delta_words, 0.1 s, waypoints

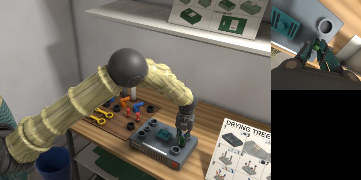R 231 878 927, 0 100 0, 95 0 -32, 19. Camera 988, 0 54 84, 100 0 0

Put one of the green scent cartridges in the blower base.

R left 1 down 7 tipaway 0 close 9
